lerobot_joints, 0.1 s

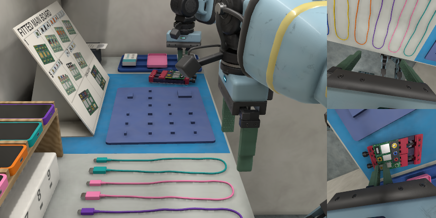R joints 107 84 -70 111 91 -97 -51, 423 -465 44, -1 0 -100, 98 -21 -1, 10. L joints 136 54 -83 124 108 -101 72, 404 226 142, 0 0 -100, 0 -100 0, 110. Torso joints 342. Base. Camera 537 722 426, -3 -91 -41, -100 4 0
{"right_j1.pos": 107.3, "right_j2.pos": 83.5, "right_j3.pos": -69.5, "right_j4.pos": 111.3, "right_j5.pos": 91.1, "right_j6.pos": -97.1, "right_j7.pos": -50.5, "right_grip.pos": 9, "left_j1.pos": 136.4, "left_j2.pos": 54.0, "left_j3.pos": -82.9, "left_j4.pos": 124.1, "left_j5.pos": 108.3, "left_j6.pos": -100.6, "left_j7.pos": 72.4, "left_grip.pos": 100, "t1.pos": 341.8, "forward.pos": 0.0, "left.pos": 0.0, "turn_left.pos": 0.0}

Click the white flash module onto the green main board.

{"right_j1.pos": 106.9, "right_j2.pos": 83.5, "right_j3.pos": -69.7, "right_j4.pos": 111.2, "right_j5.pos": 90.8, "right_j6.pos": -96.7, "right_j7.pos": -50.6, "right_grip.pos": 8, "left_j1.pos": 136.4, "left_j2.pos": 54.0, "left_j3.pos": -82.9, "left_j4.pos": 124.1, "left_j5.pos": 108.3, "left_j6.pos": -100.6, "left_j7.pos": 72.4, "left_grip.pos": 100, "t1.pos": 341.8, "forward.pos": 0.2, "left.pos": 0.0, "turn_left.pos": 0.0}
